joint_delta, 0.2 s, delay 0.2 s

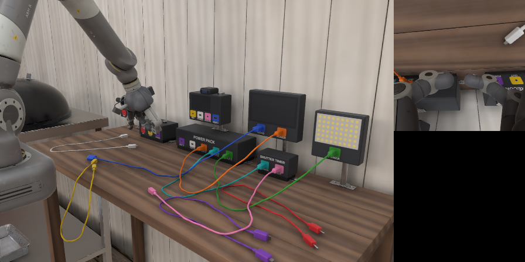R joints -30 22 -12 115 -24 28 -54, 612 147 86, 38 -6 -92, 16 99 0, 15, tips 0 -21 157, 30 121 160, 0 18 160, -30 125 157. Torso joints 718. Base. Camera -116 -783 392, 70 67 -25, 69 -72 0

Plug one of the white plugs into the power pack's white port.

R345561450428497569706501t500500500i500504496m500500500r500500500 T501
